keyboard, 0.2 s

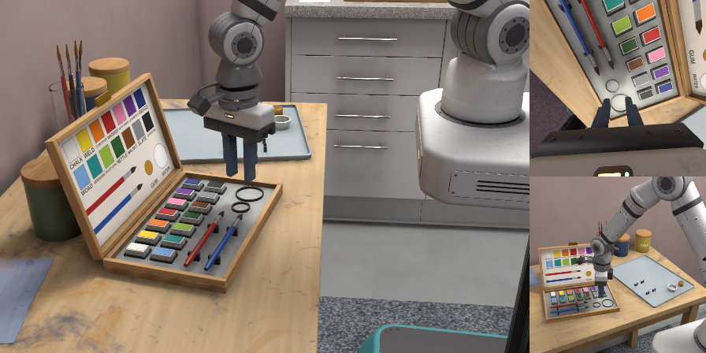R -45 490 964, 1 100 0, -82 1 57, 26. Base. Camera 562, 0 46 89, 100 1 0

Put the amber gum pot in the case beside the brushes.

> d10 w58 e10
